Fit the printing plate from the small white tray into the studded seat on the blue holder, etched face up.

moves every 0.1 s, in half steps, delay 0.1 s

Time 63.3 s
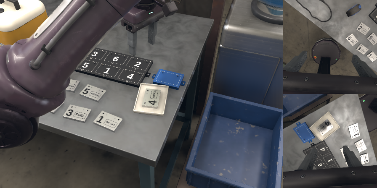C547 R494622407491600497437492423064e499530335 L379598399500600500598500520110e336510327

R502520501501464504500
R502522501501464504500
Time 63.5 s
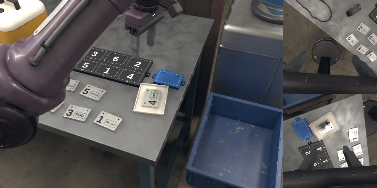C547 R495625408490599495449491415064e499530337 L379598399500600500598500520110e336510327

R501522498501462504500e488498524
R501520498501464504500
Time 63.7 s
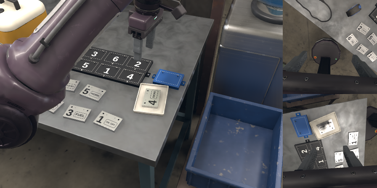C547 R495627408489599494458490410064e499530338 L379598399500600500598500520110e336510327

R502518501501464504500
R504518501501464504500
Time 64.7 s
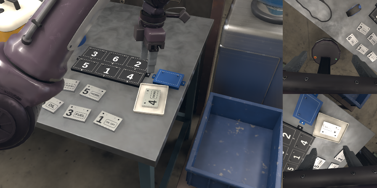C547 R497639410487598485530489405064e493531351 L379598399500600500598500520110e336510327

R504520501501464504500
R504520501501464504500
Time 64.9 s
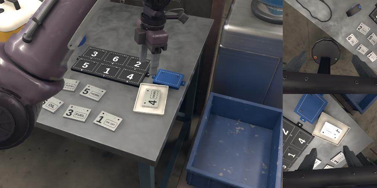C547 R497642410487598483543490410064e492532353 L379598399500600500598500520110e336510327

R502520501501462504500
R502520501501462504500e493516525
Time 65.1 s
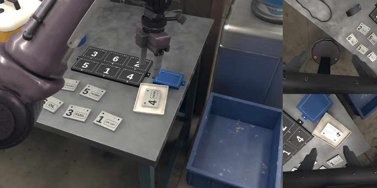C547 R498645410488598481559491419064e490533357 L379598399500600500598500520110e336510327

R502520499501464504500e498520524
R504520499500464506500
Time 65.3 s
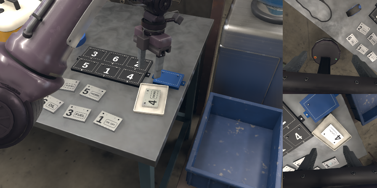C547 R498647410489597480567492426064e490534358 L379598399500600500598500520110e336510327

R504520501501464504500e489516526
R504520501501464504500e494520523
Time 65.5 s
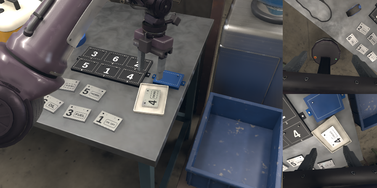C547 R499650411490597478577494436064e490536360 L379598399500600500598500520110e336510327

R504520501501462504500e494520523
R504520501501462504500e494520523
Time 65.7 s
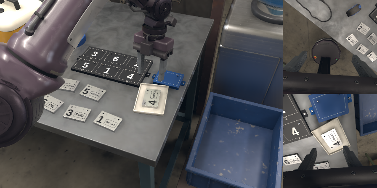C547 R500653411492597477587496451064e489538363 L379598399500600500598500520110e336510327

R502520501501464504500e494520521
R502518499499466504500
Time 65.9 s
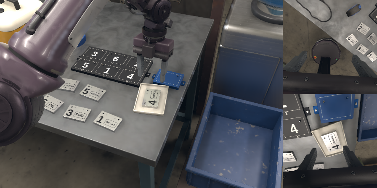C547 R500655412493597476592497461064e489539364 L379598399500600500598500520110e336510327

R502516499499470504500
R502512501501476504500e499516512
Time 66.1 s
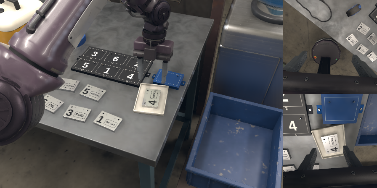C547 R501657412495597475596498473064e488541366 L379598399500600500598500520110e336510327

R500506500501486502500e507516506
R501502496500494500500
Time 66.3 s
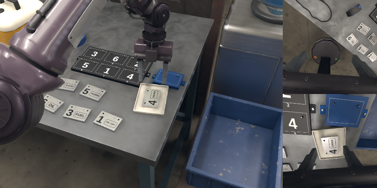C547 R501658412495597475598500481064e487542367 L379598399500600500598500520110e336510327

hold
R499496498
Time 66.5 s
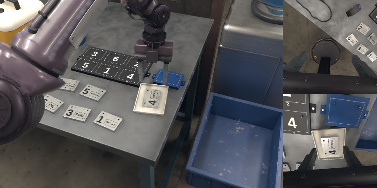C547 R501659412495597474598500483064e488543367 L379598399500600500598500520110e336510327

hold
hold
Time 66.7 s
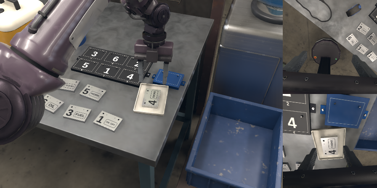C547 R501658412496597474598500483064e488543367 L379598399500600500598500520110e336510327

hold
R497496495
hold
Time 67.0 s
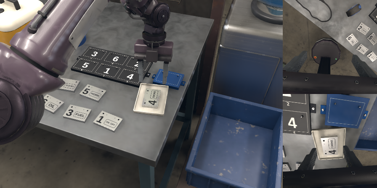C547 R501658412496597474598500483064e488542367 L379598399500600500598500520110e336510327

R497496495
hold
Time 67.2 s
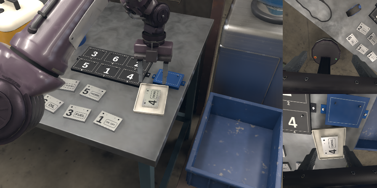C547 R501658412496597474598500483064e488542367 L379598399500600500598500520110e336510327

hold
R499512496
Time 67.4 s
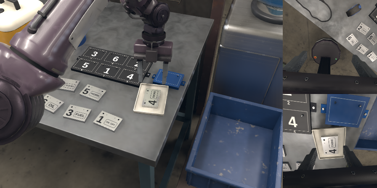C547 R501658412496597474598500483064e488542367 L379598399500600500598500520110e336510327

R500526494
R500532494502502501500
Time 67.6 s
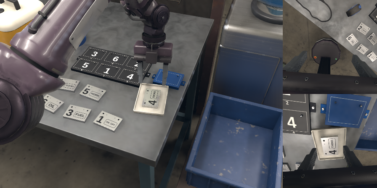C547 R501660411496597474598500483064e488543367 L379598399500600500598500520110e336510327

R498534493
R498532493
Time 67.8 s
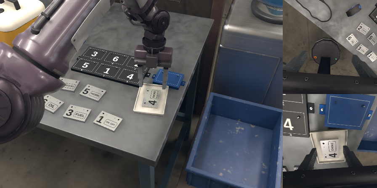C547 R501664411495597475598500482064e489545368 L379598399500600500598500520110e336510327

R497526495
R499518498
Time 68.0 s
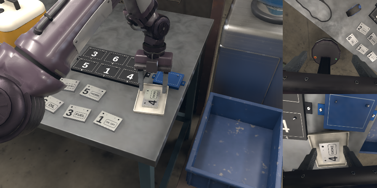C547 R501668411495597475598500482064e490547369 L379598399500600500598500520110e336510327

R499512498
R499504498
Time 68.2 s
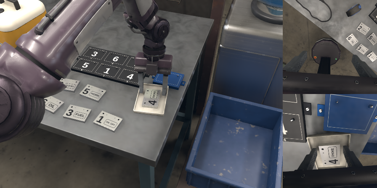C547 R501670411495597475598500482064e490549369 L379598399500600500598500520110e336510327

R499500498
hold
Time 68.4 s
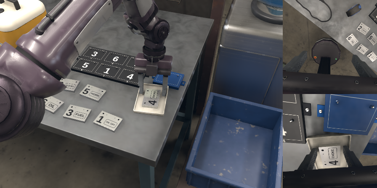C547 R501671411495597475598500482064e490549370 L379598399500600500598500520110e336510327

hold
R499498498500500500460
R499498498500500500460
R499496498500500500460
hold
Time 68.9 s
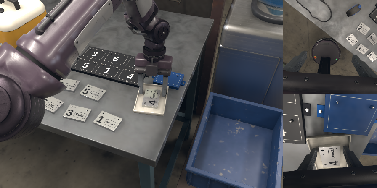C547 R501671411495597475598500482064e490550370 L379598399500600500598500520110e336510327

R499498498500500500460
R499498498500500500460
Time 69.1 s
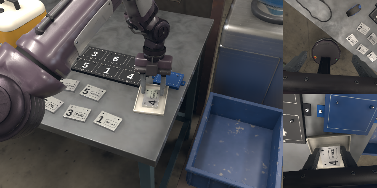C547 R501670411495597475598500482050e490549370 L379598399500600500598500520110e336510327

R499494498500500500490
R499478498500502500490
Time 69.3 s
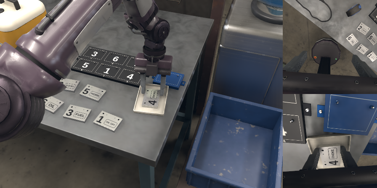C547 R501670411495597475598500482050e490549370 L379598399500600500598500520110e336510327

R501460498500506500490
R504456501501516498500
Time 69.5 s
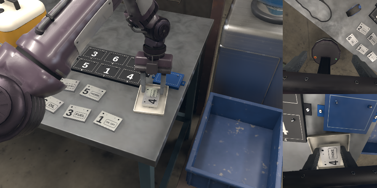C547 R501667411494597475598501480050e490547368 L379598399500600500598500520110e336510327

R507464504500526500500
R511478507500534500500
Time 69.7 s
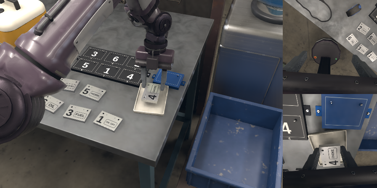C547 R502663411492597476595500470050e491546366 L379598399500600500598500520110e336510327

R512488509500536500500 L499500498
R513492507498538499500
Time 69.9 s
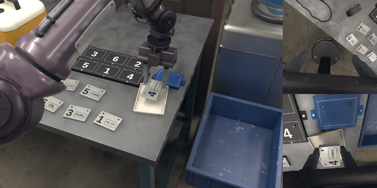C547 R503662413489597477590501457050e493547365 L379598399500600500598500520110e336510327

R513494507498538499500
R511494507500538500500
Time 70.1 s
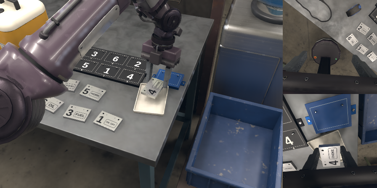C547 R505662414486597478585500447050e494548365 L379598399500600500598500520110e336510327

R511494507500536500500
R512496509500536500500
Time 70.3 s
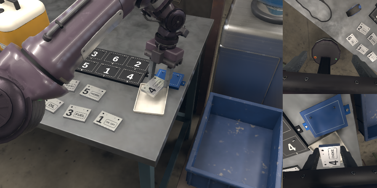C547 R506661415483597480576500435050e496550364 L379598399500600500598500520110e336510327

R512496509500538500500
R512496509500538500500
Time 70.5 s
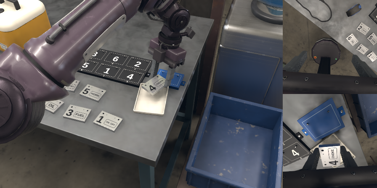C547 R508662416480597484563500423050e499552363 L379598399500600500598500520110e336510327

R512496509500538500500
R513496507500538500500
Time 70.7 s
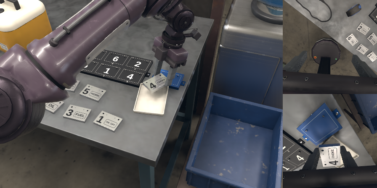C547 R509662418478597486555500416050e499553362 L379598399500600500598500520110e336510327

R513496507500538500500
R512494509500536500500
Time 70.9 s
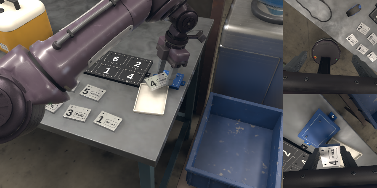C547 R511662419476597490538500408050e502556360 L379598399500600500598500520110e336510327

R512496509500536500500
R512496509500538500500
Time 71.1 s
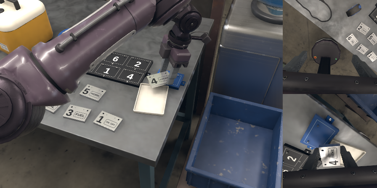C547 R512662420475597493528500404050e503557359 L379598399500600500598500520110e336510327

R513496507500538500500
R513498507500538500500
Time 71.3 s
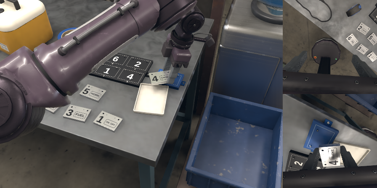C547 R514662422475597497510500401050e505559357 L379598399500600500598500520110e336510327

R512498509502538501500
R514500508502538501500
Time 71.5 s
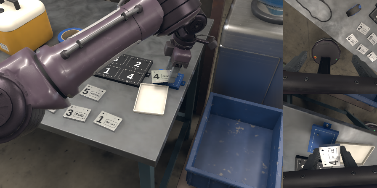C547 R516662423474597500499500400050e506560357 L379598399500600500598500520110e336510327

R514502508500536500500
R513506507500532500500
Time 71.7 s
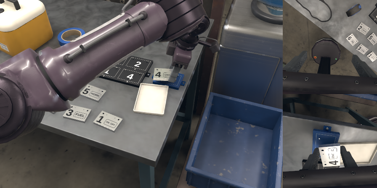C547 R517663424475597504484500401050e507562355 L379598399500600500598500520110e336510327

R511506507500528500500
R507502504502524501500
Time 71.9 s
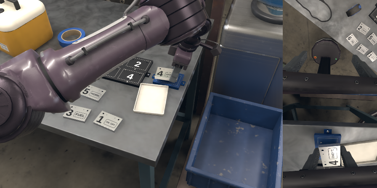C547 R519664425475597507473500404050e508563354 L379598399500600500598500520110e336510327

R504500501502516501500
hold
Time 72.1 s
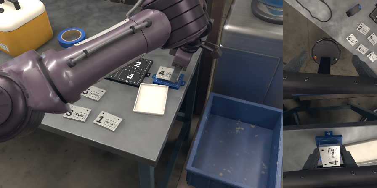C547 R520665426476597509465500406050e509565353 L379598399500600500598500520110e336510327

R499496498500502500500
hold
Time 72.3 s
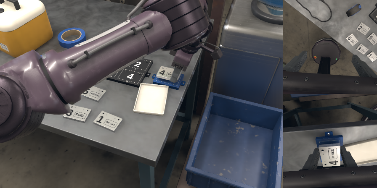C547 R520665426476597510463500407050e509565353 L379598399500600500598500520110e336510327

hold
hold
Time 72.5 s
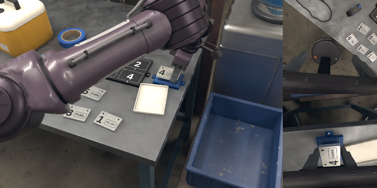C547 R520665426476597510463500407050e509565353 L379598399500600500598500520110e336510327

R496496493
R496498493500500500500
R497500495
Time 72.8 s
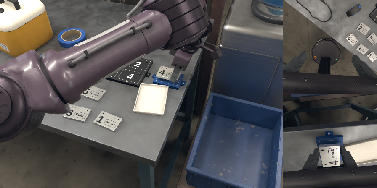C547 R520665426476597510463500407050e509565353 L379598399500600500598500520110e336510327

R497500497
R497502497
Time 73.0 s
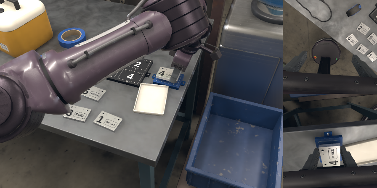C547 R520666426476597509463500407050e509565353 L379598399500600500598500520110e336510327

R499504496
R499504496
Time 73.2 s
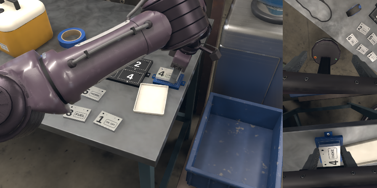C547 R520666426476597509463500407050e509565353 L379598399500600500598500520110e336510327

R497504495
R497504495
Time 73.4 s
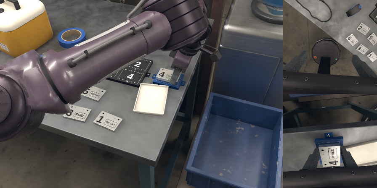C547 R520668426477597510463500407050e509566354 L379598399500600500598500520110e336510327

R497502495
R497500495
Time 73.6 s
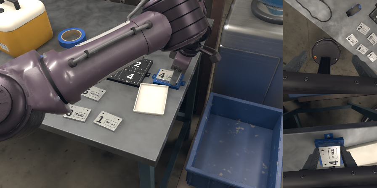C547 R520668426477597510463500407050e509566354 L379598399500600500598500520110e336510327

hold
hold
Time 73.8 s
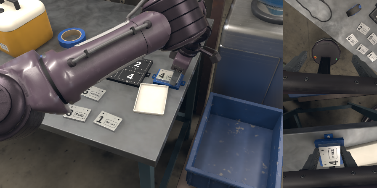C547 R520668426476597510463500407050e509566354 L379598399500600500598500520110e336510327

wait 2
R497498495
R497496495500500500513
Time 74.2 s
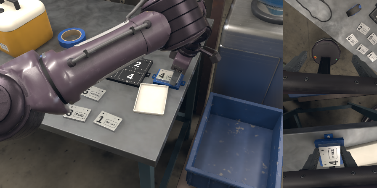C547 R520668426476597510463500407050e509566354 L379598399500600500598500520110e336510327

hold
hold
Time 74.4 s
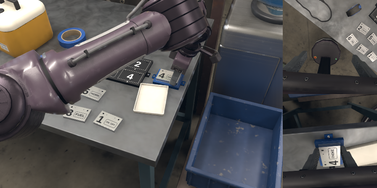C547 R520668426476597510463500407050e509566354 L379598399500600500598500520110e336510327

hold
R497492497
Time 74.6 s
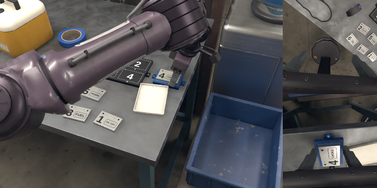C547 R520668426476597510463500407063e509566354 L379598399500600500598500520110e336510327

R499474498
R501452496
